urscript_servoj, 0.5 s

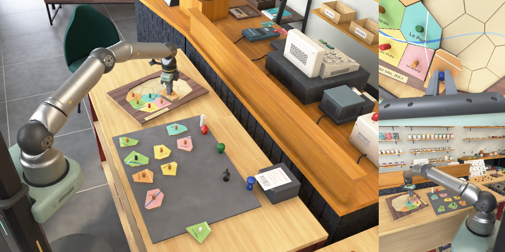R joints -2 67 -23 47 23 69 61, 743 -88 55, 0 0 -100, 97 22 0, 10. Torso joints 505. Base. Camera -535 -923 1134, 66 37 -65, 50 -87 1
servoj([-0.0310, 1.1688, -0.4087, 0.8212, 0.4004, 1.2091, 1.0607])
rq_move(231)
set_torso([0.505])
set_base([0.000, 0.000, 0.0000])

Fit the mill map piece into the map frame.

servoj([-0.0305, 1.1870, -0.4028, 0.8363, 0.4037, 1.1751, 1.0556])
rq_move(254)
